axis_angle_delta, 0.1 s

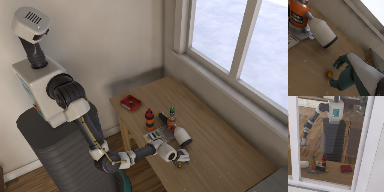R 383 -498 50, 0 0 -100, 97 -25 0, 38, tips 15 20 124, 24 73 125, 6 74 125, -10 40 66, -22 40 60. Base. Camera -222 -911 1213, 49 56 -66, 72 -69 -5

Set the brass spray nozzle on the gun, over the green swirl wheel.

position: 0.1 0.1 -1.4; thumb: 0.0 0.0 0.0; index: 0.0 0.1 0.0; middle: 0.0 0.0 0.0; ring: 0.0 0.0 0.0; little: 0.0 0.0 -0.1
base: 0.0 0.0 0.0
